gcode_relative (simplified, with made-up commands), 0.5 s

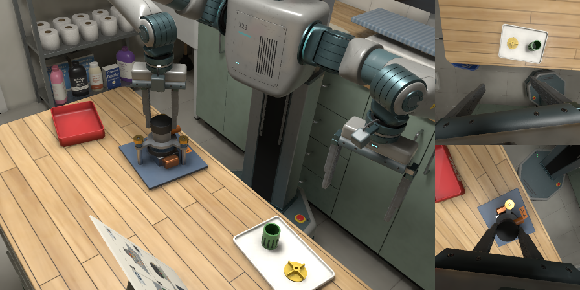R 545 -8 124, 0 0 -100, -63 78 0, 56. L 500 519 167, 0 0 -100, 0 -100 0, 128. Camera 1188 658 777, -63 -47 -62, -63 78 5

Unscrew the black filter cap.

T1 G91 G1 X-0.1 Y-0.1 Z0.3 A0.1 B0.0 C59.0 S46.4
